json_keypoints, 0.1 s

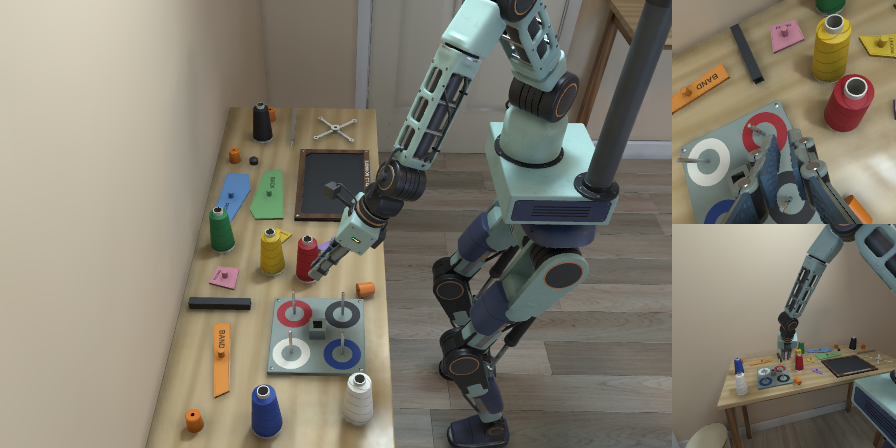R 485 277 119, 51 -7 -86, -19 -98 -4, 13. Base. Camera 446 1174 1057, 1 -74 -67, -100 -1 1
{"arm": {"points": [423.1, 285.2, 222.0, 487.7, 293.2, 119.9, 481.6, 261.0, 118.7]}, "base": [0.0, 0.0, 0.000]}

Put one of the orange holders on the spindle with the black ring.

{"arm": {"points": [417.5, 284.2, 220.5, 488.5, 305.6, 120.4, 467.1, 242.7, 114.0]}, "base": [0.0, -0.1, 0.000]}
